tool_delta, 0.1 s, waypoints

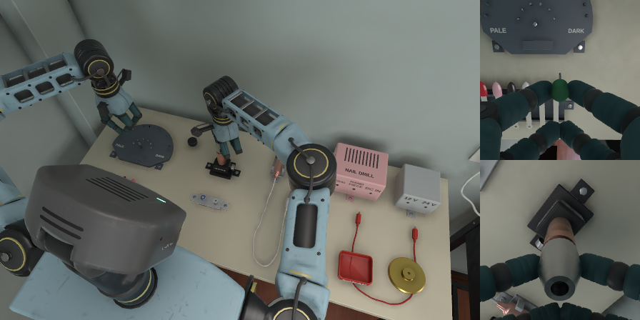R -56 793 577, 0 100 0, -38 0 93, 19, tips 19 -17 108, 19 17 108, -19 6 103, -19 -6 104. L -324 687 578, 0 100 0, 95 0 -31, 8, tips 19 12 130, 19 -12 131, -19 -6 130, -19 6 130. Base. Camera 901, -2 83 56, 100 2 0

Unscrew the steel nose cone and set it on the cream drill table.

R500498481500500500484t500510494i500484489m500495496r500505496 L499500500500500500492t500492497i498513494m500512494r500488494 B500500500
